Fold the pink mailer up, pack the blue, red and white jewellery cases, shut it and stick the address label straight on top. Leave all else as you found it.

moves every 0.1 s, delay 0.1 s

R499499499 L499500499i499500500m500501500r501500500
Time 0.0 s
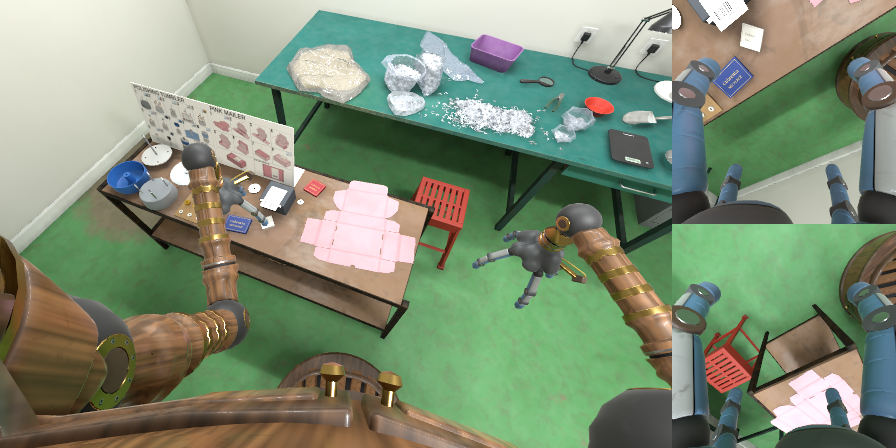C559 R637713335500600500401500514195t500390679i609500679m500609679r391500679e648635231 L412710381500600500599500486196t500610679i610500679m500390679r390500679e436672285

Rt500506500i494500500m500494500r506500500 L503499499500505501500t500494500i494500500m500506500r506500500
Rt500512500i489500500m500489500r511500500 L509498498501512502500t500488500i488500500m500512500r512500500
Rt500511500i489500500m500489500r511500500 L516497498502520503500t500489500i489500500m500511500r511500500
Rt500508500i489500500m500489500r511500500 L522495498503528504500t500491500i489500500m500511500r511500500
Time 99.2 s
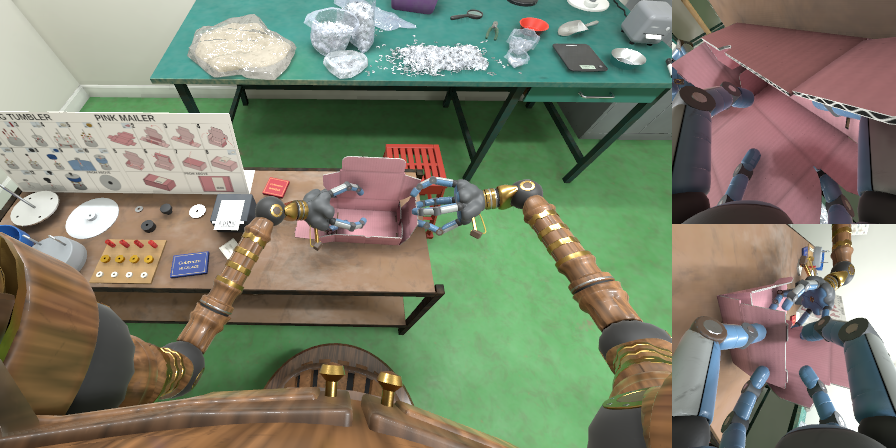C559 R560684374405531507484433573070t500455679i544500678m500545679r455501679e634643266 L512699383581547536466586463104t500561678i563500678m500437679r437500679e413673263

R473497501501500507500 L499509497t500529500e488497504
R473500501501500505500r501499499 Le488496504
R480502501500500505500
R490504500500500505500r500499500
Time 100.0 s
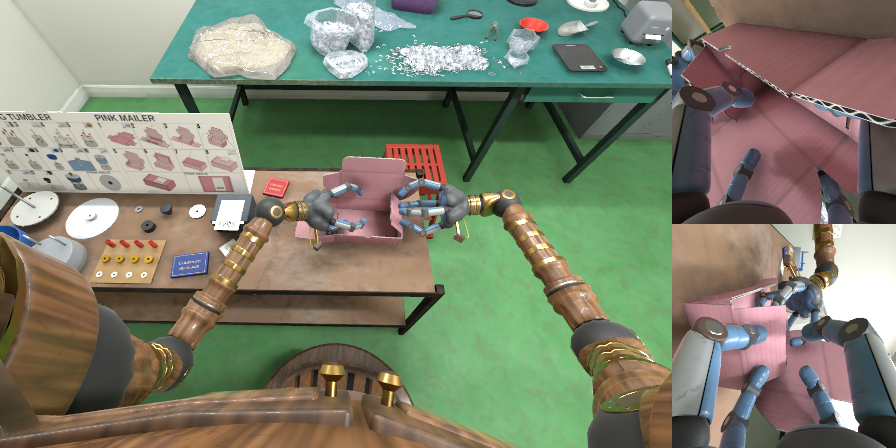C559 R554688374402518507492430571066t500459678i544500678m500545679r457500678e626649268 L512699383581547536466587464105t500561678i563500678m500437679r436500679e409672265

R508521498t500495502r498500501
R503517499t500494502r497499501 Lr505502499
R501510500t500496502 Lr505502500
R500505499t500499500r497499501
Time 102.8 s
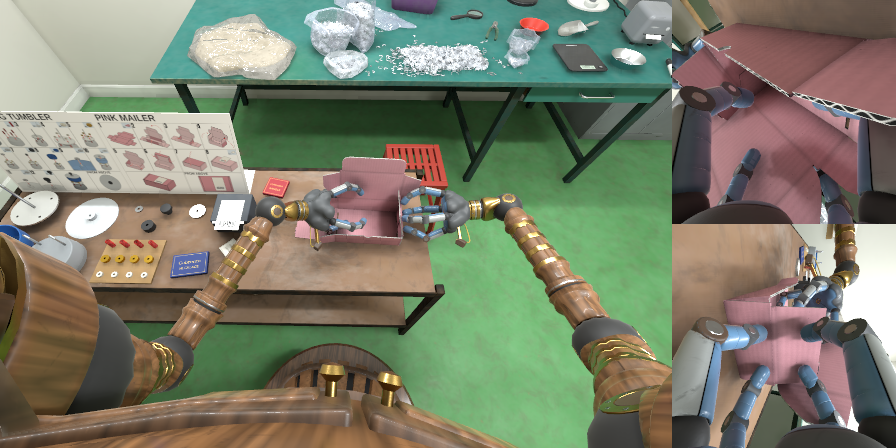C559 R555696374408538507478435573066t500457679i543500679m500543679r457500678e631645269 L512699383580548536465586463104t500560678i563500678m500437679r437499679e409672265

R490501500498500470500t500503499i495500499m500495499r504500499e531462515 Lr504502499
R491502500498500471500t500513495i480499493m500480493r519500494e525461523
R492502500498500474500t500522490i467499485m500467485r532500486e518463528 Lt500530501
R493503500499500477500t500518493i474500488m500474488r525500489e511466530
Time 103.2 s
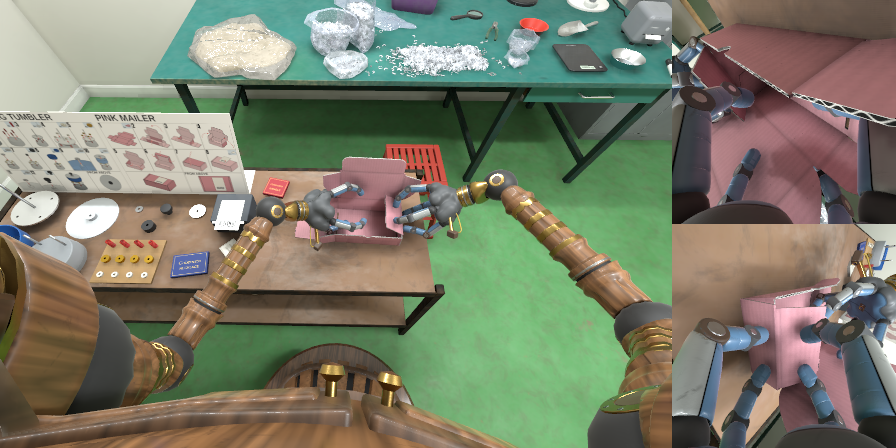C559 R553697374432573505454452575036t500470674i527500673m500526673r471499674e642629277 L512699383580548536465586463104t500560678i563500678m500437679r437500679e409672266

R493504500499500481500t500512495i482500491m500483491r520501490
R493505499498500484500t500500501i500500502m500500502r505502498
R493505498498499487500t500494503i509500507m500509507r498502502 L501510498
R494506499499499490500t500485509i525500515m500525515r482503511 Lt500530500
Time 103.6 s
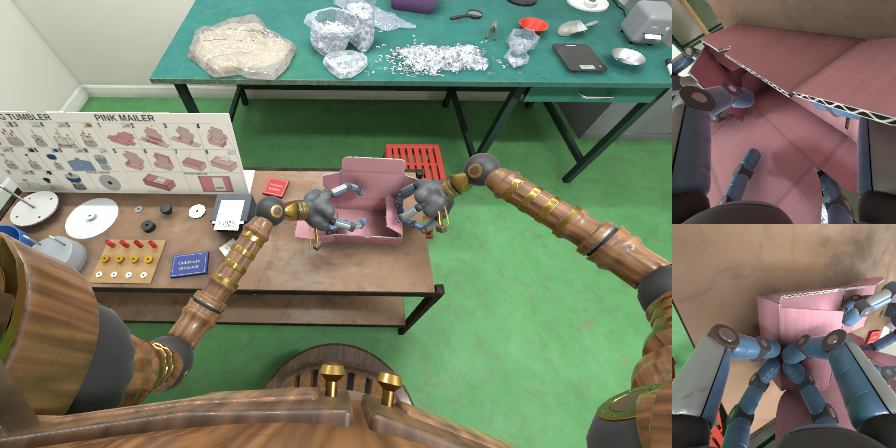C559 R552699375451587504445465575013t500479671i511500665m500512665r482498669e644618288 L512699383580548536465586463104t500560678i563500678m500437679r437500679e409672266

R494508499499500493500i527500515m500530516r478503512
R494508498499500495500i531500516m500535517r484501508 Lr504502500
R493510498499499497500i534500515m499537516r496500501
R493510498i534499514m498534514r502500499
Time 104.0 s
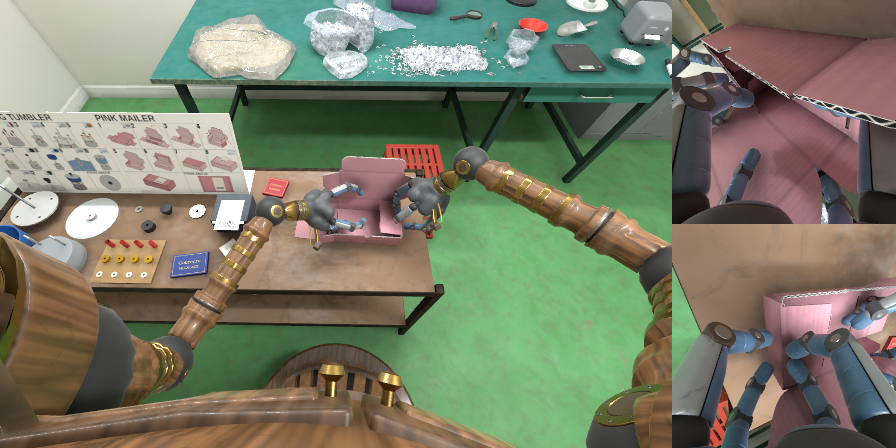C559 R552698375459591504441470575045t500466679i523502673m502531677r462500680e643615292 L512699384580548536465586464104t500560678i563500678m500437679r436500679e409672266

Ri527496510m499507502
Ri513495504m500489497 Lt500531501
Ri502496501m500484495 L500510499
Ri486500496m499483494
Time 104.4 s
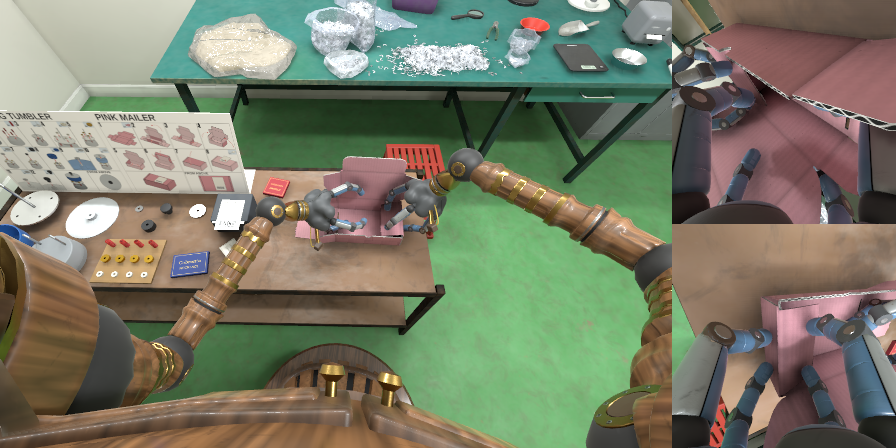C559 R551701374460592504441471575062t500465679i554499685m501547683r465500679e642616292 L513699383580547536465586463104t500560678i563500678m500437679r437500679e409672265

Ri482501495m498485495r501500500
Ri485501495m498487495 Lr504502499
Ri491501497m498490496
Ri494500498
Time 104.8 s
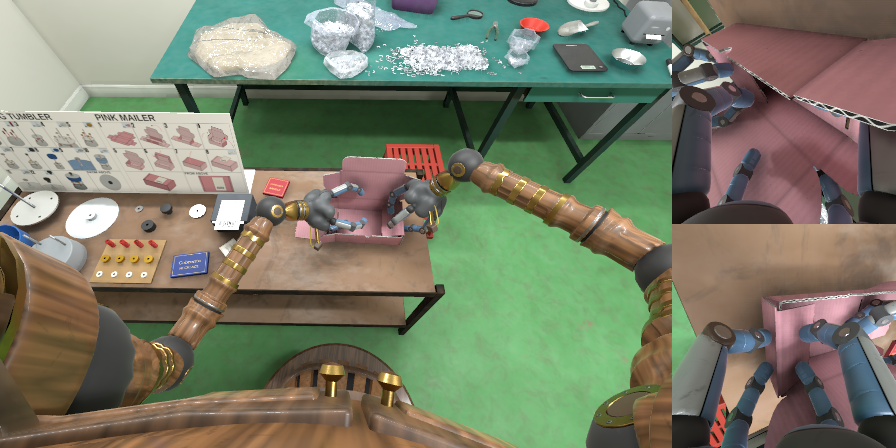C559 R551701374460592504441471575048t500465679i537500680m501533678r465500679e642616292 L512699383580548536465586463104t500560678i563500678m500437679r437500679e409672265

Ri496500498m497495498r502500499
R500501499t500506497i490500496m498493497r509500496
R501502499499500499500t500506498i492500497m499496499
R501503499499500497500r508500497
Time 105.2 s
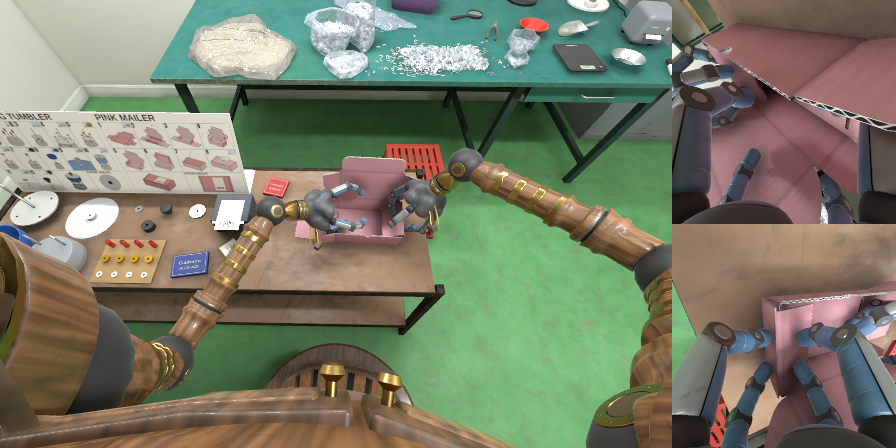C559 R551701374461592503440472575042t500468678i530501677m501530677r468499678e642616292 L512699383580548536465586463104t500560678i563500678m500437679r437500679e409672266

R501503499499500496500
R501504498499500495500 Lt500531500
R502505498499500493500e497491511
R501506498499500491500e495489515 Lt500532501
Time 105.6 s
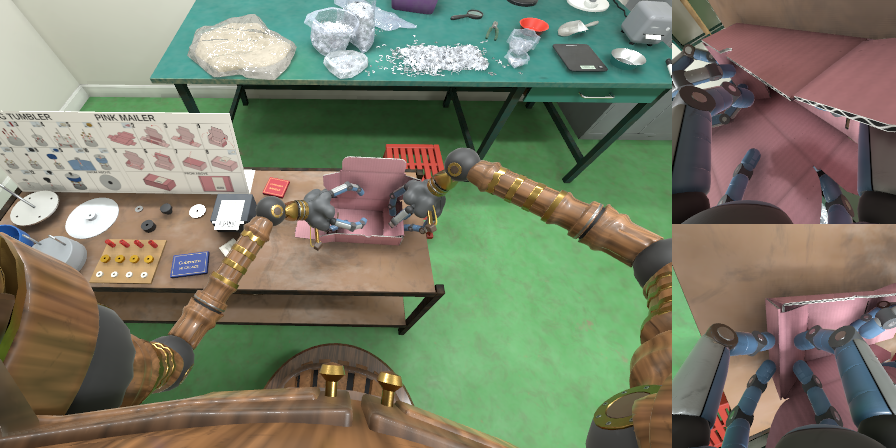C559 R552702374466594502439476576040t500471677i529502677m501530677r473500676e641613295 L513699384580548536465586463104t500561678i563500678m500437679r437500679e409672266

R501506498499500489500e491489519
R500506499499500488500i498498499
R500505500499500491500t500501499i497498499m499496498r502500499 L501511498t500531501
Rt500503499i494498498m499494498r504500499
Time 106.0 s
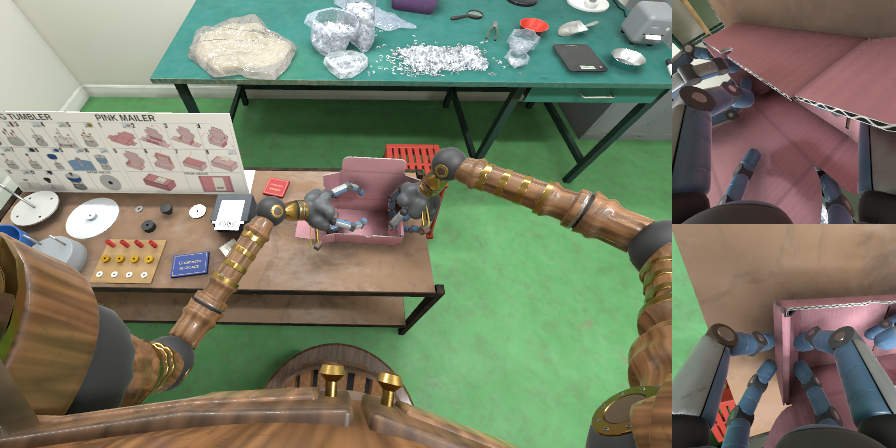C559 R552704374480598501436486576038t500471677i528502676m501529676r473500676e638609303 L513699384580548536465586463105t500561678i563500678m500437679r437500679e409672265

Rt500504499i494498498m499493498r505500499
R500500500500500500500t500504499i493499498m499493498r505500499
Rt500504499i492499497m499492497r506500498
Rt500504498i490499496m499491496r506500497
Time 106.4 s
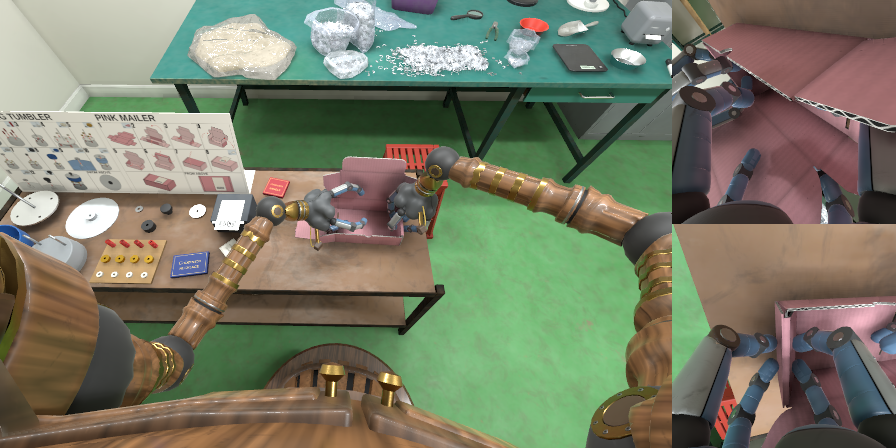C559 R552705374482598501436487576029t500476675i524501676m501525676r478499675e637609303 L513699383580548536465586463105t500561678i563500678m500437679r437500679e409672265

Rt500505498i490499496m499490496r507501497
Ri490499496m499490496r508501497
R501501499500500499500t500505498i489498495m498490495r509501496
R501506499500500493500i488498494m498489495r510501495 L499512498r504501500
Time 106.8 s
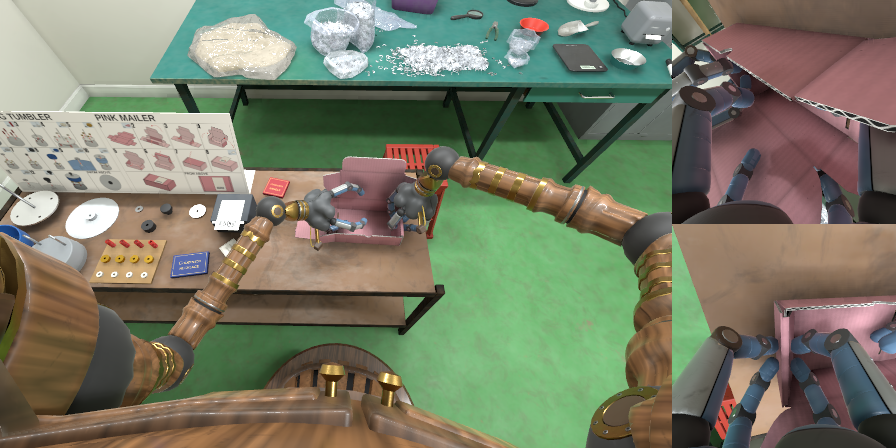C559 R552705374482598501436487576025t500478675i522502675m502523675r480499675e637609303 L513699383580548536465586463105t500561678i563500678m500437679r437500679e409672265

R501511499499499488500t500505498i488498494m498488494r510502494 L498513497500501498500
R501515500499499488500t500506497i487497493m497487493r510502494 L497513498t500531501
R502517499499500491500i486495493m495487493r510502495 L498513498
R503516498499501494500t500506496i485493492m493487493r510503495
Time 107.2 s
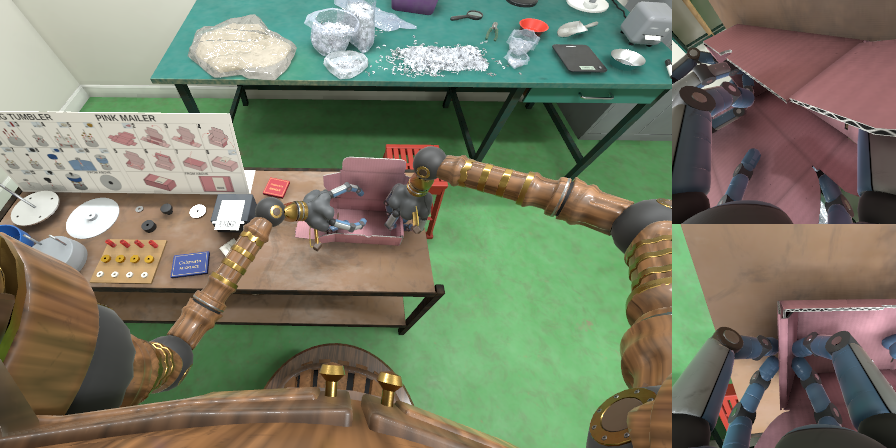C559 R552707374496600501434497575021t500480674i521508674m508521673r483496672e632607310 L513700384581546535466587464103t500559678i563500678m500437679r437499679e409671266

R503515498499500495500t500507496i484492492m492486493r511504495 Lt500533501
Rt500507496m492485492r511504494 Lr504503499
R504512498t500508496i483491491m492484492r512504493 Lt500534501
R504511498t500509496i482491490m491483491r513505493 Lr504504499
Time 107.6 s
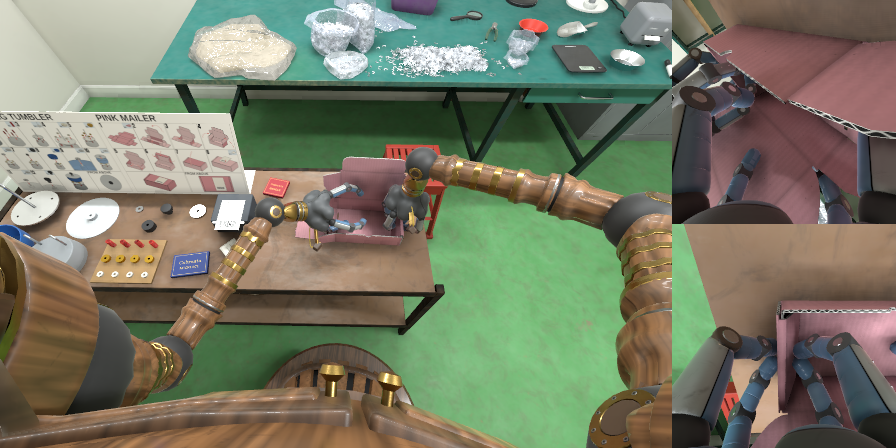C559 R552707375498600500434498575021t500480673i521509674m509521673r484495672e631607312 L512700384581546535466587464102t500559678i563500678m500437679r437499679e409671266

R503510498
R503509498t500510495i480491489m491481490r514505492 Lt500535500
Rt500511494i479491488m491480489r515505491 Lr504505499
R503510498i478491488m491479489r516504491 Lt500536500
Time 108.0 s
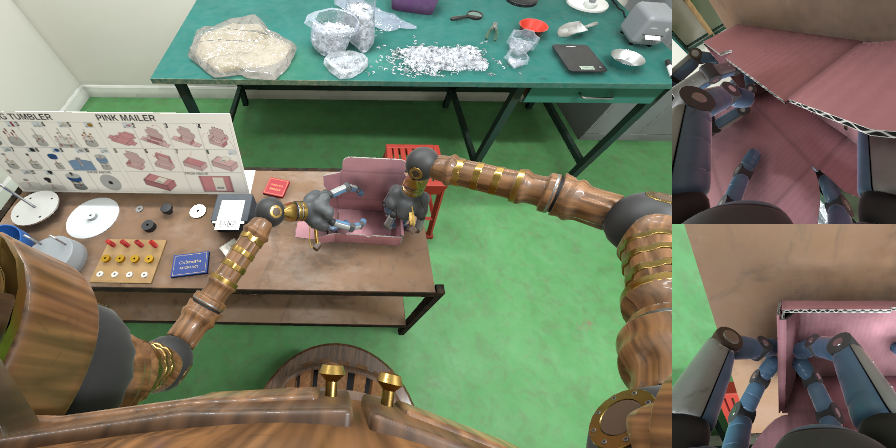C559 R552707374498600500434499575020t500481673i520508674m508520673r485496671e631607312 L512700384581546535466587464103t500559678i563500678m500437679r437499679e409671266

Rt500512494i478492487m492480489r517504490
R502510498m494481488
Rt500510494i481497488m497482489r516504490 L499512498500500499500t500537500
Rt500511494i480497487m497481488
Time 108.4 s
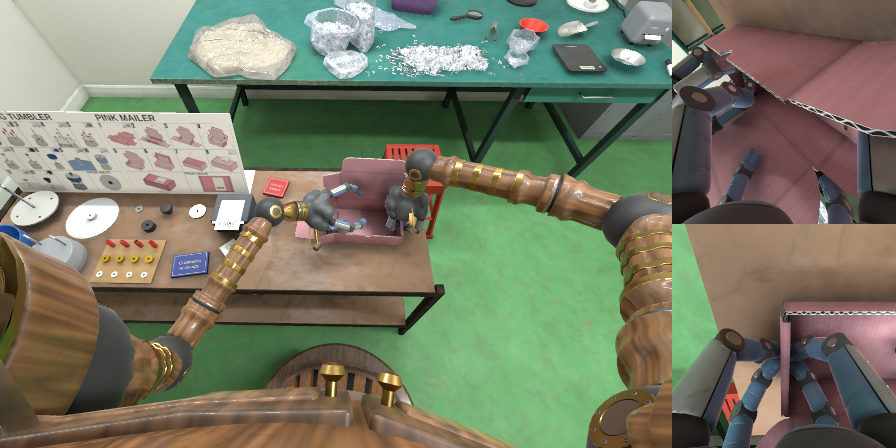C559 R553708374500600500434500575010t500485672i514504671m503514671r489496670e630607312 L512700383581546535466587464103t500559678i563500678m500437679r437500679e408671266

Ri479497486m497480487r517504489
Rt500512493i478497485m497479486r518504488 Lt500537500r504504500
hold
Rt500513492i476496484m497477485r520504487 Lt500538500
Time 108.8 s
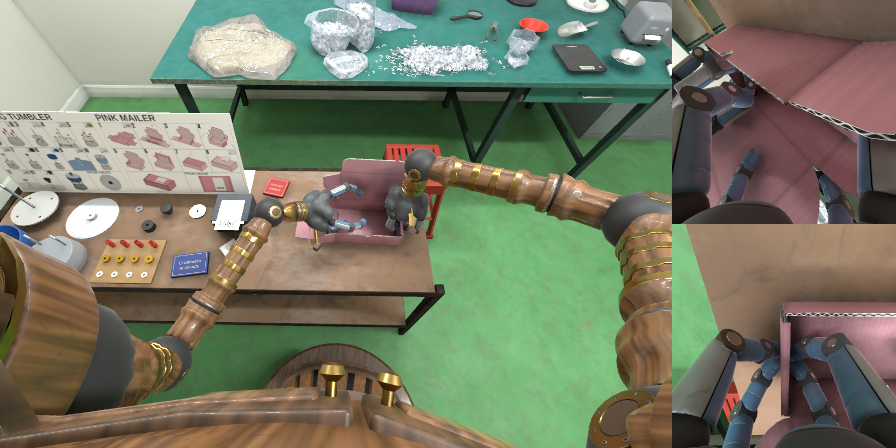C559 R553708374500600500434500575010t500485672i514504671m504514671r489496670e630607312 L512700383582546535467587464103t500559678i563500678m500437679r437501679e408671265

R500500500500500500500i475497483m497476484r520504486
Rt500514491i475497482m497475483r521504485 Lr503503499
Rt500515490i474497480m497475481r522505483 Lr503502499
Lt500539499
R500500500500500500500t500516489i472497479m497474480r523505483
hold
Lt500539499
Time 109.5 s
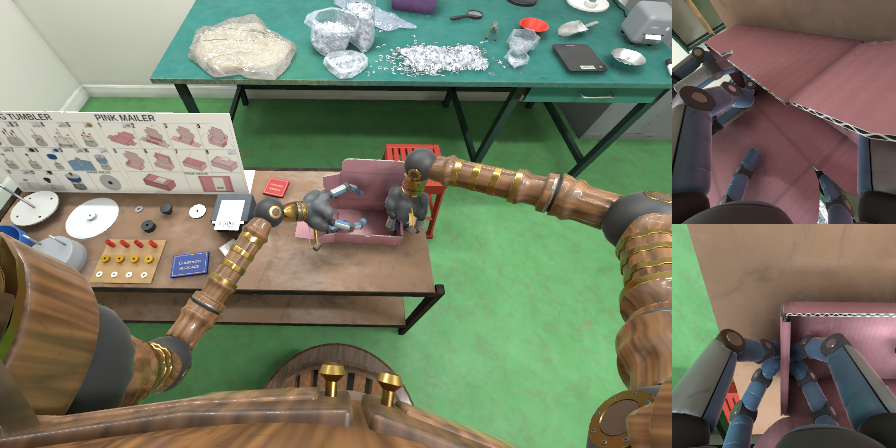C559 R552708374500600500434500575009t500485672i514504672m504514671r489495670e630607312 L512700383582546535467587464103t500560677i563500678m500437679r437501679e408671265

Ri473496479
Rt500515490i474496480m496476481r522504484 Lt500539499r503501500
R500502499t500507495i488497491m497488492r510503493
R501505499500501500500t500499500i501499500m499501500r500501500 Lt500540499
R501506499i501498500m498501500
R501505499t500488506i512495506m495512507r486505508
R500502499t500494504i503495503m495503503r494505505 Lr502500499
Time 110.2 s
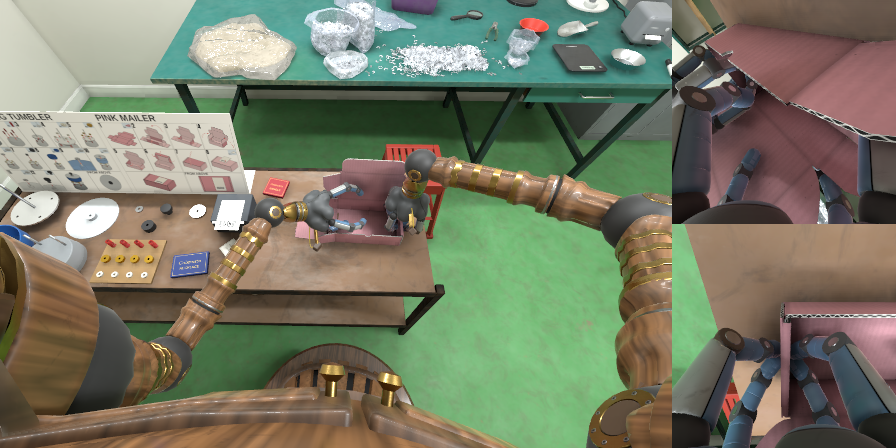C559 R553709374500600500434500575018t500481674i518503673m503518673r485496672e630608311 L512700383582546535467587464103t500560677i563500678m500437679r437501679e408671265

R500499500t500502499i492496497m496493497r505504498
R500497500t500512494i482499490m499482490r517501490
R500497500t500495503i508500504m500508504r490500504 Lr502500500
R501493500t500490506i511499506m500511506r486501506
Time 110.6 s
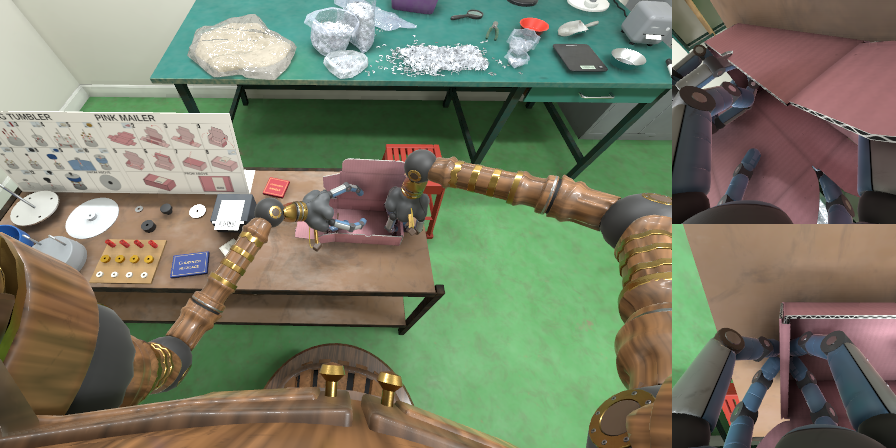C559 R552709374500600500434500575016t500482674i518501674m501518674r484498674e630608311 L512700383582546535467587464103t500559677i563500678m500437679r437500679e408671265

R501487500t500489506i513499506m499513506r484502506
R500479500t500497502i505500502m499505502r494501502 Lr502500500
R497471499t500501500i499500500m500499500r501500500e504485504 Lt500541499
R490470500502500502500t500507499i493500499m500493499r508500499e504487503
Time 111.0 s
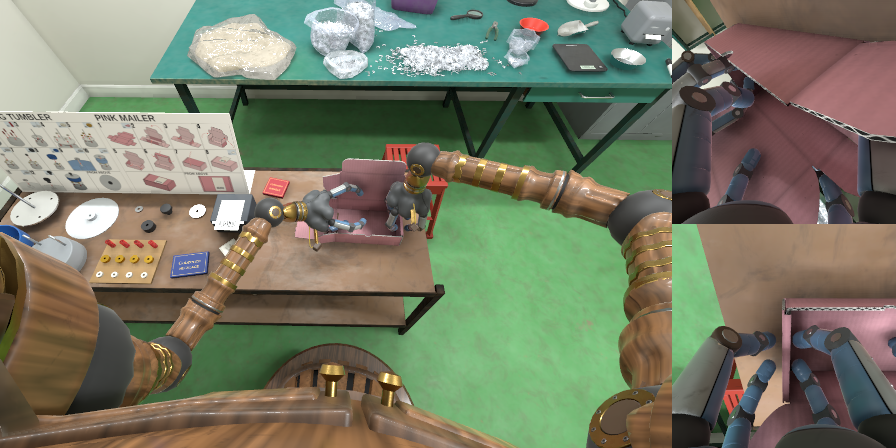C559 R552700374500600500434499575036t500473680i529500680m500528680r471500679e632603312 L512700383582546535467587464103t500559677i563500678m500437679r437500679e408671265

R481476501504500505500i493500499r511500499e503495500
R473487501506501507500t500506500i493500500m500494500r506500500e501505497
R468496502507501509500t500505500i494500500m500495500r505500500e498513495
R471507501506500508500t500501499i497500499m500498499r502500499
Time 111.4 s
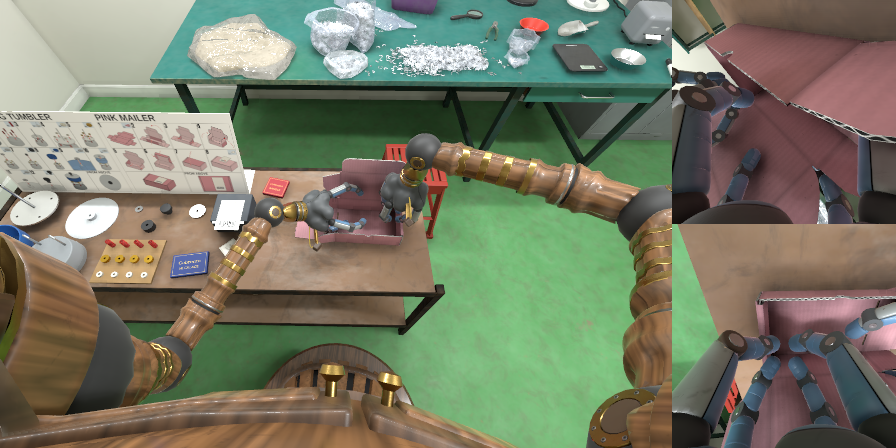C559 R540693375488599510436485575020t500481679i520500680m500520679r480500679e633604311 L512700383582546535467587464103t500560677i563500678m500437679r437500679e408671265

R481518501504500505500t500509495i486500492m500486493r514500493 Lr502499499
R489525500t500501500i498500499m500499499r501500499
R495528500501500501500t500506498i490500496m500491496r509500496
R498528500t500511494i483500490m500483490r516500490e495513497 Lr502500500
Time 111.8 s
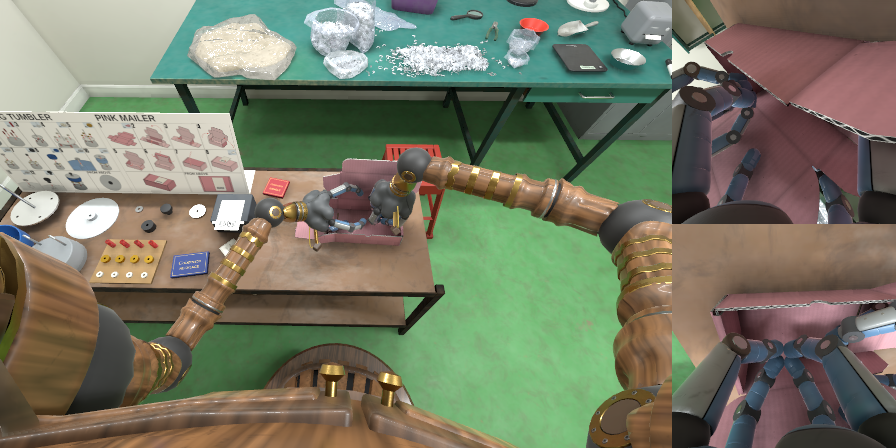C559 R535704375485598512436481575007t500486676i511500675m500513675r488500675e630612309 L512700383582546535467587464103t500559677i563500678m500437679r437500678e408671265

R499526499t500517489i476500483m500476484r523500484
R499521499t500495503i508500504m500506504r493500504 L499511499t500542499
R500517499 L499508500t500536500r501500500
R500511500t500494503m499507504r492500505 L497505502499501500500t500506503i494500500m500506500
